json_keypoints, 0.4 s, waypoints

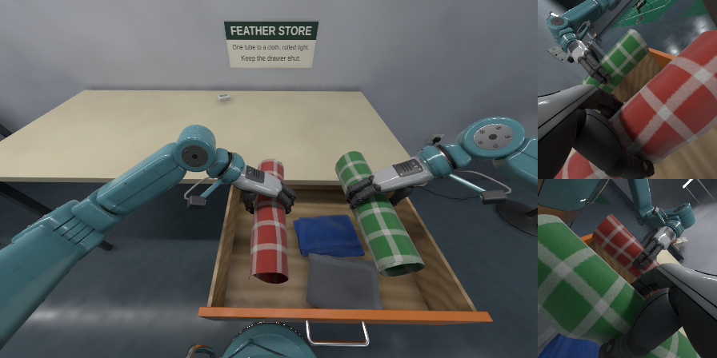R 424 -239 903, 0 15 -99, 0 99 15, 70, tips 15 0 124, 21 85 125, 4 85 126. L 421 -1 886, 0 -14 -99, 1 99 -14, 69, tips 15 -5 124, 21 -89 125, 4 -90 125. Base. Head 0 49. Camera 185 0 1269, 66 0 -75, 0 -100 0
{"right": {"points": [423.5, -256.4, 1021.6, 423.5, -283.2, 896.3, 423.7, -194.4, 909.4], "thumb": [15.0, 0.2, 124.2], "index": [20.8, 84.9, 125.2], "middle": [4.1, 85.2, 125.5]}, "left": {"points": [421.3, 15.7, 1004.7, 421.3, 43.3, 879.7, 420.8, -45.0, 892.0], "thumb": [15.3, -5.2, 124.3], "index": [21.4, -89.2, 125.3], "middle": [3.9, -89.6, 125.4]}, "base": [0.0, 0.0, 0.000], "head": [0.002, 0.851]}

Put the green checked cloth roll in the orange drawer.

{"right": {"points": [423.5, -256.3, 1022.0, 423.5, -275.8, 897.8, 423.7, -201.8, 908.8], "thumb": [15.3, 17.3, 124.9], "index": [20.4, 74.9, 124.5], "middle": [4.3, 79.1, 124.7]}, "left": {"points": [413.1, -17.0, 944.0, 413.2, 3.1, 820.0, 412.7, -70.3, 830.3], "thumb": [16.1, -21.0, 124.0], "index": [21.3, -80.2, 125.4], "middle": [4.0, -83.5, 124.5]}}
